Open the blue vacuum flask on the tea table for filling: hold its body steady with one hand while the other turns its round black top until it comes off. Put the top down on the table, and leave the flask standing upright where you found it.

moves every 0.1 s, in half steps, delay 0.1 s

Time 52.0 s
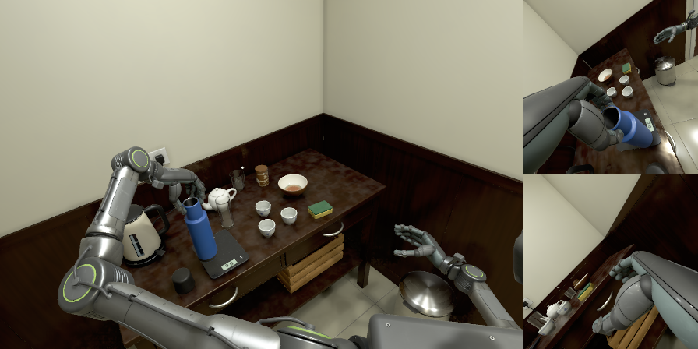C532 R610721451408508537536487592100t518497648i525615649m505614649r485615645l467616626e642707324 L423644437503600502432503426046t519476648i526411649m505413649r485419644l468418630e404618339

L347502483498466504500
L349508485498466504500
L357516486498468504500
L369526487498472504500
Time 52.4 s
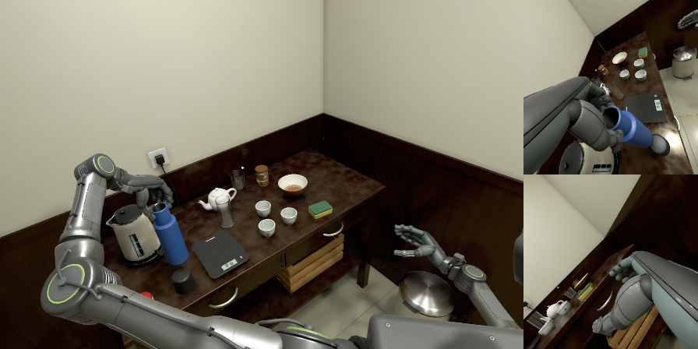C532 R610721451408508537536487592100t518497648i525615649m505614649r485615645l467616626e643707324 L393645434501600501450501413046t519476648i526411649m505413649r485419644l468418630e402614337

L399546487498478502500
L433566491498484502500
L467582494
L489586495
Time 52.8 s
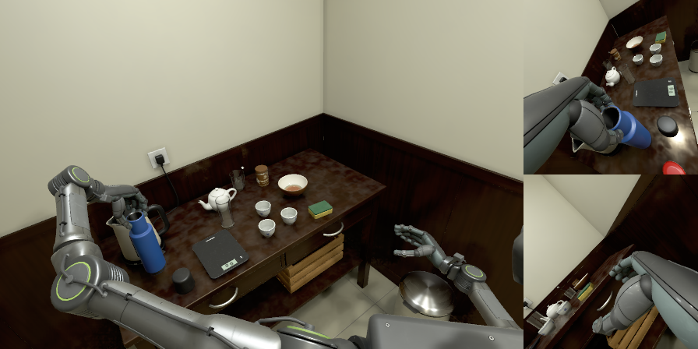C532 R610721451408508538536487592100t518497648i525615649m505614649r485615645l467616626e642707325 L377652433501600500461500408046t519476648i526411649m505413649r485419644l468418630e404616340

L501572496
L502552496t501465489
L504532497
L505516495
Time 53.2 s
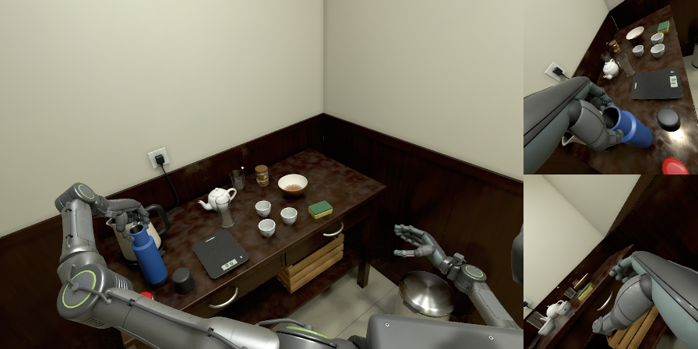C532 R610721451408508538536487592100t518497648i525615649m505614649r485615645l467616626e643707324 L374665433501600499463499407046t519476648i526411649m505413649r485419644l468418630e403623339

hold
hold
hold
hold
